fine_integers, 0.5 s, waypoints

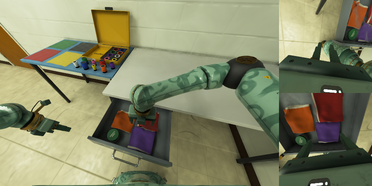R 374 -12 847, 0 0 -100, -12 -99 0, 91. L 352 377 822, 13 -34 -93, -31 -91 29, 26. Base. Head 0 49. Camera 174 1 1299, 66 0 -75, 0 -100 0
37378,-1179,84723,31348,-1894,38,9137,35153,37731,82236,27745,-4172,2653,2564,0,0,0,-4,8492

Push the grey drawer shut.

37223,-17046,88173,31332,-2549,-10,9137,31108,34434,78063,27921,-4288,3710,2564,6,0,1,-19,8490
